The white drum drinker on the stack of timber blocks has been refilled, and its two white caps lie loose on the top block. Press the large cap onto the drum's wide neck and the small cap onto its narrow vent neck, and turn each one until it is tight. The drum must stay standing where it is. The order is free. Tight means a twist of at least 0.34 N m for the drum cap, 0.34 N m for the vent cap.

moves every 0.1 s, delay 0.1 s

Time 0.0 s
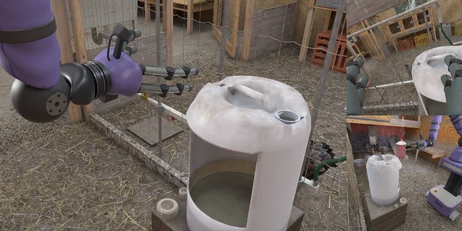C529 R494552397562507578573530439126t518426647i518574647m482574647r482426647e445466341

hold
R500499505496498499500t500506500i500494500m500494500r500506500
R499499513491494498500t500512500i500489500m500489500r500511500
R499499523484490496500t500511500i500489500m500489500r500511500
R499498531478486494500t500509499i500490499m500490499r500510499
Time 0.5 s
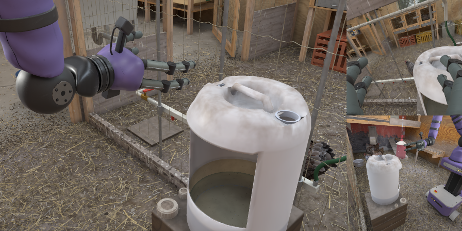C529 R494553403555516582579520442110t518437647i518563647m482563647r482437647e441462345

R498497538474483493500t500506500i500489500m500489500r500511500
R498498542471481493500t500505500i500489500m500489500r500511500
R497498545470480493500t500505500i500488500m500488500r500512500
R497497545469480493500t500507500i500489500m500489500r500511500
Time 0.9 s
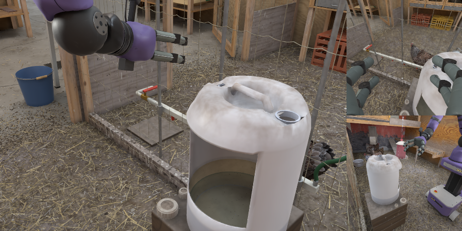C529 R492553424532550580595486471087t518446647i518548647m482548647r482452647e428454355

R498498542470482493500t500508500i500489500m500489500r500511500
R500499537474484493500t500508500i500488500m500488500r500512500e490499525
R500502534476485493500t500509500i500488500m500488500r500512500e493502534
R500511533475484493500t500509500i500490500m500490500r500510500e498507541
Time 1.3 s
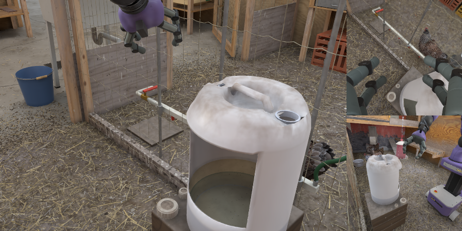C529 R491553438522573565596471500066t518455647i518536647m482536647r482464647e422453366

R501519530473483493500t500509500i500495500m500495500r500505500
R503534523473484494500t500511500i500497500m500497500r500503500
R504548515475485493500t500504499i500492498m500492498r500508498
R506557506478486494500t500501500i500499500m500499500r500501500
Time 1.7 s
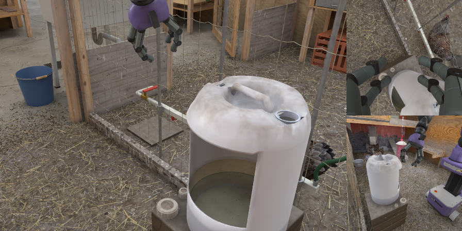C529 R492568448518591537588468536047t518466647i518529646m482529646r482471646e425462388

R507559498482489495500t500504500
R508560494485490496500t500510498i500489497m500489497r500511497
R508559495486491496500t500501500i500501500m500501500r500499500
R508559495486491496500t500500501
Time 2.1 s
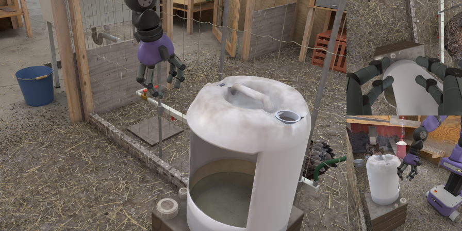C529 R496595446521597516578474557035t518472645i518523645m482523645r482477645e431478405

R507559495486491496500t500498501
R509559493486491496500
R509559493486491496500
R510558493486491496500
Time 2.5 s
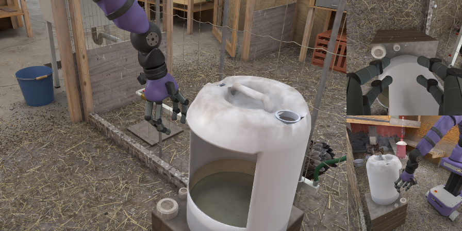C529 R500622443525597498567484572043t518470647i518529646m482529646r482471646e434499419

R510558493487491496500
R510555492488492496500
R510550492489493497500
R508541494491494497500
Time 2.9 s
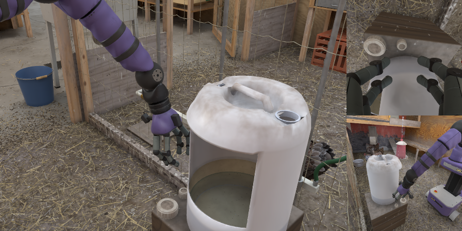C529 R506648439532593482556497583044t518470647i518530646m482530646r482470646e434526428

R506531496493495498500
R503517498496497499500
R501506499
R500500500500500499500
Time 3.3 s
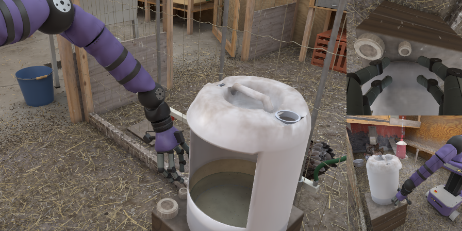C529 R507655438534592478553500585044t518470647i518530646m482530646r482470646e434536429

hold
Rt500501500i500499500m500499500r500501500
R502506499499500498500t500503499i500496499m500496499r500504499
R505514498497500496500t500501500i500499500m500499500r500501500
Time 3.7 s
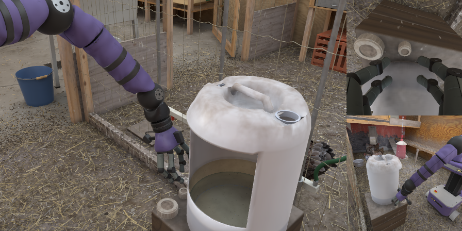C529 R508657438536590477553500585040t518472646i518528646m482528646r482472646e433538429

R507522496496500493500t500503499i500496499m500496499r500504499
R508525496495500492500t500509498i500488497m500488497r500512497
R507523497495500493500t500500501i500499500m500499500r500501500
R506518498497500494500t500498501i500504501m500504501r500496501
